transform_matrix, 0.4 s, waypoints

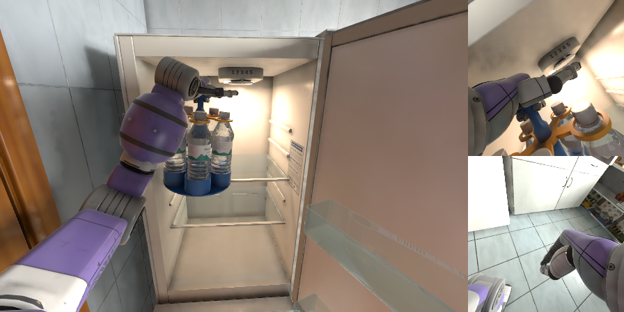R 117 -226 605, -14 24 -96, 95 -25 -20, 0, tips 14 40 123, 18 51 125, 7 44 68, -10 41 60. L 572 452 1452, 63 34 -70, -62 -32 -71, 5, tips 107 -50 64, 19 -33 74, 4 -106 125, -9 -27 64. Base. Head 32 17. Camera 85 52 1480, 81 50 -30, 52 -85 0
right matrix: 0.284 0.948 -0.141 0.117 0.939 -0.245 0.242 -0.226 0.195 -0.201 -0.960 0.605; gripper: 0.000; thumb: 0.014 0.040 0.123; index: 0.018 0.051 0.125; middle: 0.007 0.044 0.068; ring: -0.010 0.041 0.060
left matrix: 0.470 -0.620 0.628 0.572 -0.883 -0.325 0.339 0.452 -0.006 -0.714 -0.700 1.452; gripper: 0.005; thumb: 0.107 -0.050 0.064; index: 0.019 -0.033 0.074; middle: 0.004 -0.106 0.125; ring: -0.009 -0.027 0.064
base: 0.000 0.000 0.000
head: 0.550 0.299

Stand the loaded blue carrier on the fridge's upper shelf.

right matrix: 0.284 0.949 -0.139 0.116 0.938 -0.245 0.245 -0.227 0.198 -0.200 -0.960 0.605; thumb: 0.015 0.042 0.123; index: 0.017 0.048 0.124
left matrix: 0.464 -0.638 0.614 0.623 -0.886 -0.319 0.337 0.486 -0.020 -0.701 -0.713 1.468; gripper: 0.006; thumb: 0.108 -0.050 0.064; index: 0.019 -0.035 0.070; middle: 0.004 -0.105 0.125; ring: -0.008 -0.030 0.058
